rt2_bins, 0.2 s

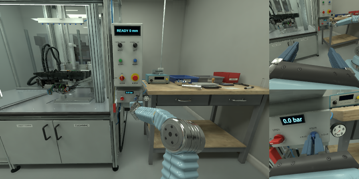R 564 -628 835, 70 -71 -1, -71 -70 7, 11. L 367 309 883, 48 -87 -7, -86 -45 -26, 94. Camera 38 -68 1115, 68 -70 -24, -72 -70 0

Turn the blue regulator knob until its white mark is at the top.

0 128 128 128 134 120 128 255 128 128 128 128 128 128 0
